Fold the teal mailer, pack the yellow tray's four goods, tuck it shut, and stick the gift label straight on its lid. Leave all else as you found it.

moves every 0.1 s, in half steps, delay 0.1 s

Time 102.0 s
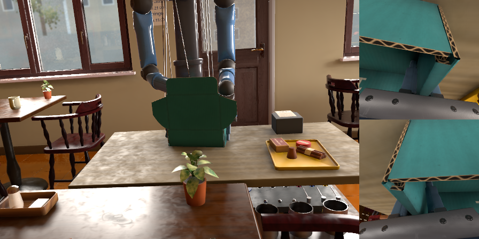C515 R479616603474587458596517476027e452550694 L539617588490591460597500475013e556550689

R491522495
R489526496
R489528496
R489530496
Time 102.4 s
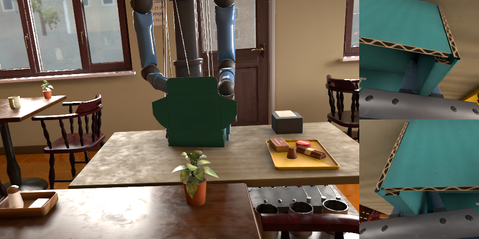C515 R479617603474587458596517476027e452550694 L539617588490591460597500475013e556550689

R488532494
hold
R488532494
hold
hold
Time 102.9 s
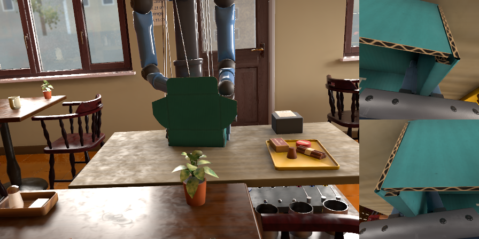C515 R479617603475587459596516476027e453550693 L539617588490591460597500475013e556550689

R495516494496502500500 L500504500
R501502493497502495507 L498504501500500500521
R504492494498502487500
R505484497498502481500 L498498501
